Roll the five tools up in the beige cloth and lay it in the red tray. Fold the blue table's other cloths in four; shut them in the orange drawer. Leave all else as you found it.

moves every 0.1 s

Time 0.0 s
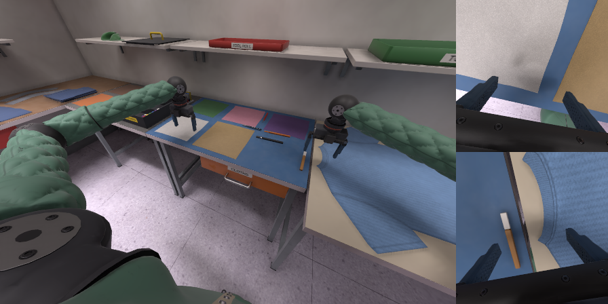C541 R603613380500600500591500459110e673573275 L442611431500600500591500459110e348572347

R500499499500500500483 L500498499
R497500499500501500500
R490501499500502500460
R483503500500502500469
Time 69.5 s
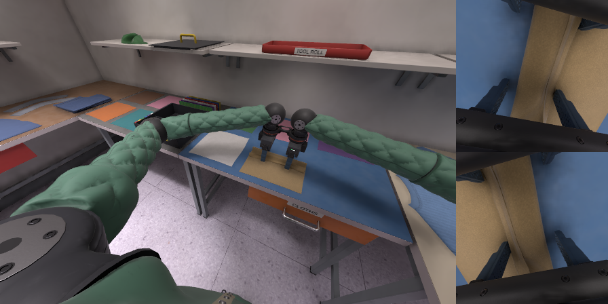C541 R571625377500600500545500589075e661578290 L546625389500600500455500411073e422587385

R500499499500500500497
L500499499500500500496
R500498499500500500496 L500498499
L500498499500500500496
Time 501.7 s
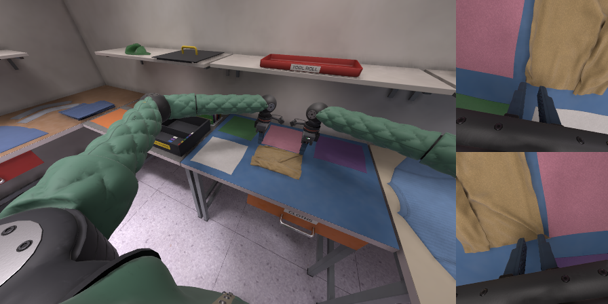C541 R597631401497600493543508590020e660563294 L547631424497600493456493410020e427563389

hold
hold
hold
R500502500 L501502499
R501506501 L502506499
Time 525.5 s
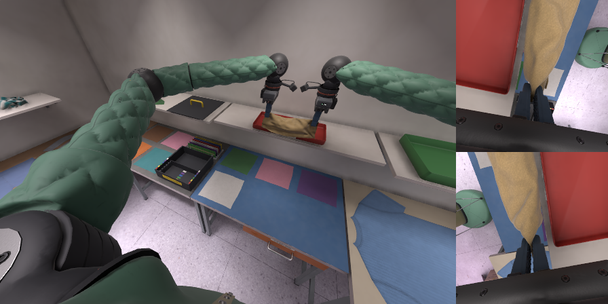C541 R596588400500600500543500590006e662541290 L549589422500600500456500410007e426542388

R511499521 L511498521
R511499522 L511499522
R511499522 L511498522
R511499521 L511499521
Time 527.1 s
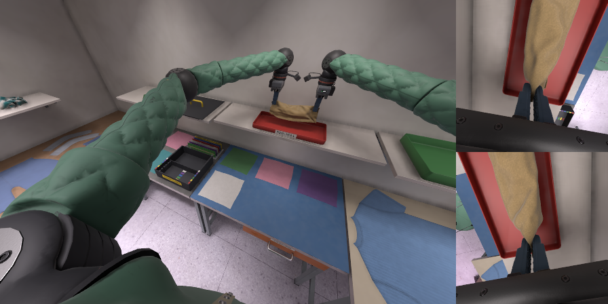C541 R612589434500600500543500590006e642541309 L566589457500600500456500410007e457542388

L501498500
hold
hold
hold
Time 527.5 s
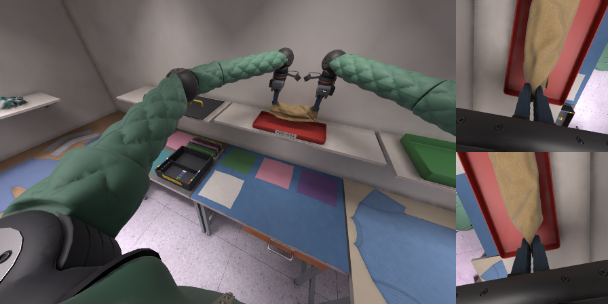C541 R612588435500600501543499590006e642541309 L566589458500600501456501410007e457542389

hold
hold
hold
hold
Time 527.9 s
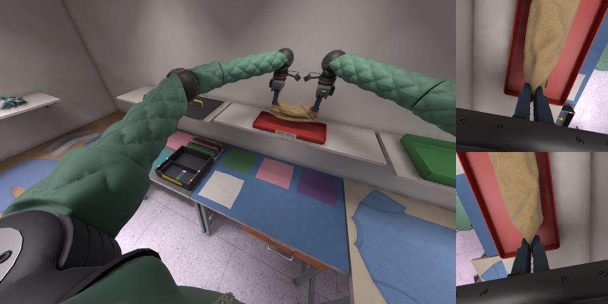C541 R612589435500600500543500590006e642541309 L566589458500600501456500410007e457542388

hold
hold
hold
hold
R500500500 L501500500
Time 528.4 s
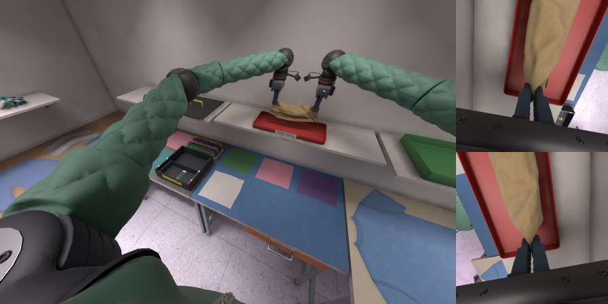C541 R612589435500600501543499590006e642541309 L566589458500600501456501410007e457542389

R501503502 L501502502
R503505504 L502505504
R504506506 L503507506
R504507507 L504507506
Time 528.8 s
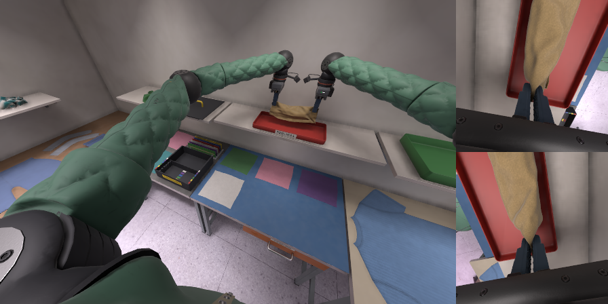C541 R614591437500600500543500590006e640543311 L567592461500600500456500410007e460544388

R503507506 L504507505
R503507505 L504507505
R503507505 L503506505
R503507505e477507517 L503506506e530505496
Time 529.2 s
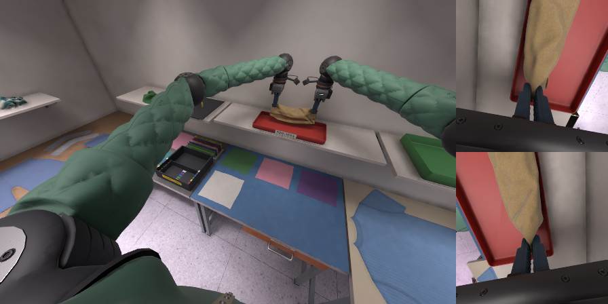C541 R615595440500600500543500590006e637545313 L569596464500600500456500410007e463545388

R503507505 L503507505e531506496
R502507504 L502507503
R501509502 L501509501
R500509499 L500508499
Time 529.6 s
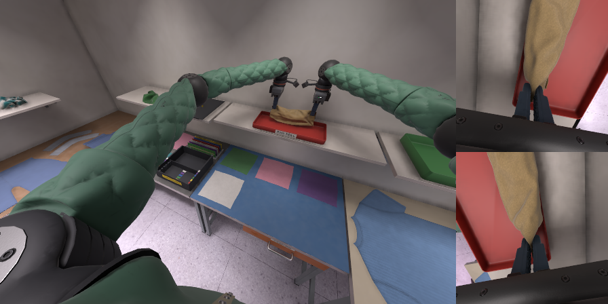C541 R616599443500600500543500590006e635546314 L570600465500600500456500410007e466546388

R499508496 L499507496
R498506492 L497506492
R496504490 L496504489
R495503489 L495503488
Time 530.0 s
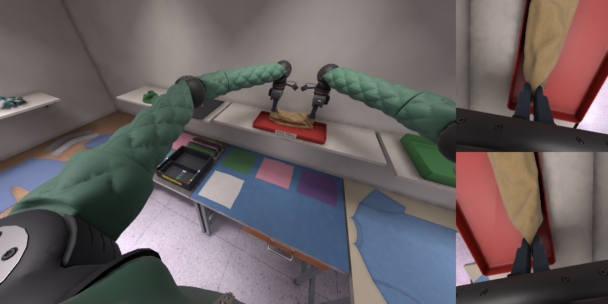C541 R615603440500600501543499590006e638548313 L569603463500600501456501410007e463548388

R494502488 L495503488
R495502488 L495503489
R495503488 L495502488
R495503488 L495502488
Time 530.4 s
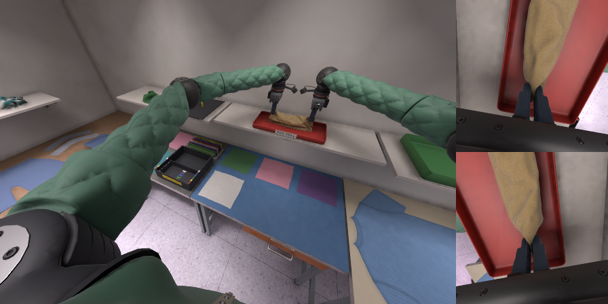C541 R613604436500600501543499590006e642549310 L566605458500600501456501410007e458549389

R495502488e495505505 L495502488
R495501488 L496501488
R495500487500500501500 L495500487
R496501488 L495501489
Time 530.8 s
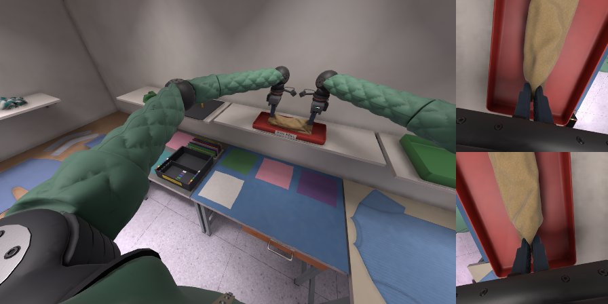C541 R611607431500600501544500590006e645550307 L564607454500600501456501410007e453551389

R496500490 L496500491
R496500492 L498500492
R497500494 L498500494
L499499496
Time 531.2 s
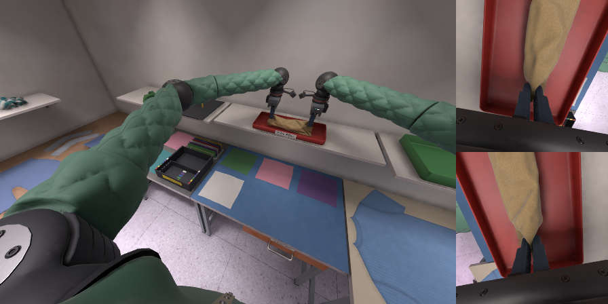C541 R610607429500600500543500590006e647551305 L563608452500600501456501410007e451552390

hold
R500498498
hold
hold
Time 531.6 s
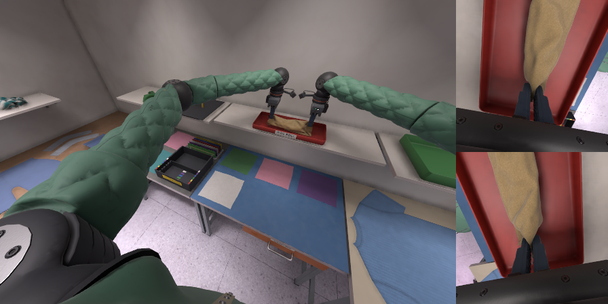C541 R610607428499600500543500590006e648551305 L564608451500600501456501410007e450552390

hold
L499498498
R500498498
hold
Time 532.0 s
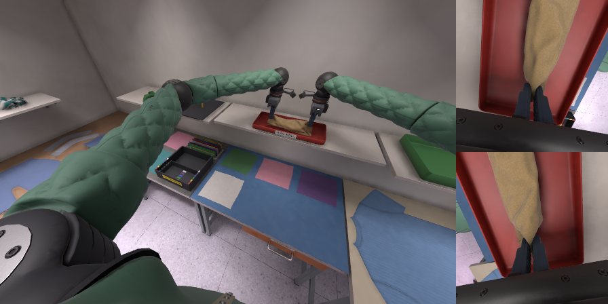C541 R610607428499600500543500590006e648551305 L563608451500600501456501410007e450552390

L500498498
hold
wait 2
R500495499503500498500 L500496499501500499500
R501492501506500497500 L500494500503500499500
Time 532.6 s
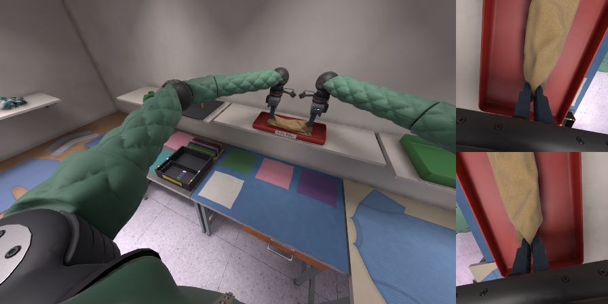C541 R610607428500600502543498590006e648551305 L563608451500600501456501410007e450552389

R502489502509500496500 L501491501504500498500
R502487503511500495500 L502490502505500497500
R502487504513500494500e501496499 L502490503505500497500e510499500
R502488505513500494500 L502490503506500497500
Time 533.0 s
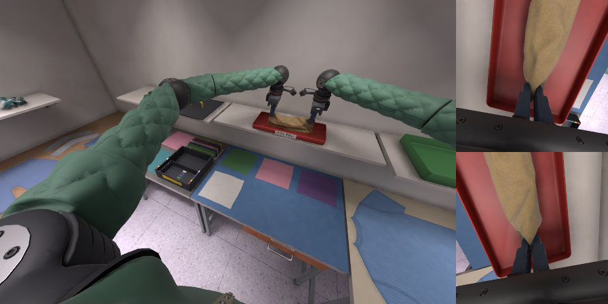C541 R611602430508598517543482588006e652547301 L564604453504600507457508410007e448550390

R504491506513500494500 L502491504506500497500
R503494507512500494500 L503493505506500497500
R504497507513500494500 L503495507507500497500
R504497507513500494500 L504496507508500496500
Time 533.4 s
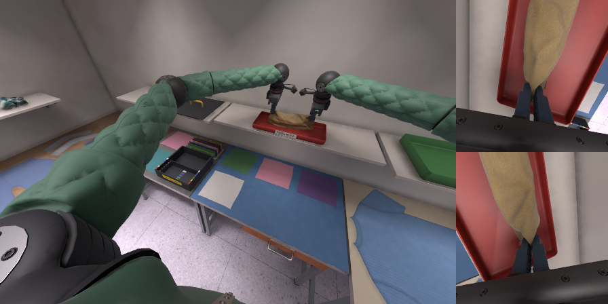C541 R612600434516593534540462583005e655546298 L565602456508598517457518412007e446548390

R504497507513500494500 L504497508509500496500
R503496507512500494500e498503502 L504497508508500496500
R504496507513500493500 L503497508508500496500
R503496507513500494500 L503497508508500496500
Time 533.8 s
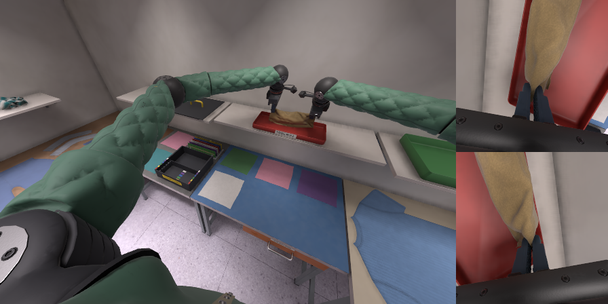C541 R614599438524583551536444575005e657545295 L567601460514595528459531414007e443548390

R503497506512500495500 L504497508508500496500
R503497505510500495500 L504497506507500497500
R502497504508500496500 L503498504505500498500
R501497502506500497500 L502498503503500498500
